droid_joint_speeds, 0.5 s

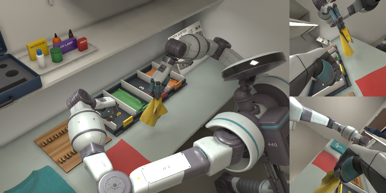R joints 125 29 -68 119 102 -63 0, 525 145 284, 0 16 -99, -3 99 16, 0, tips 21 49 153, 30 66 155, 6 62 153. L joints 118 74 -75 99 132 -76 -64, 655 349 177, 1 -18 -98, -4 98 -18, 4, tips 19 -52 152, 30 -64 151, 6 -90 154. Torso joints 310. Base. Camera -143 965 1131, 53 -57 -63, -72 -69 2

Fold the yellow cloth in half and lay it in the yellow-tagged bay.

[0.00, 0.01, 0.01, 0.02, 0.00, 0.00, 0.00, 1.00, 0.000, 0.000, 0.000, 0.000, 0.000, 0.000, 0.000, 0.000, 0.000, 0.00, 0.01, 0.00, 0.02, 0.00, 0.01, 0.01, 1.00, 0.000, 0.000, 0.000, 0.000, 0.000, 0.000, 0.000, 0.000, 0.000, 0.000, 0.000, 0.000, 0.000]
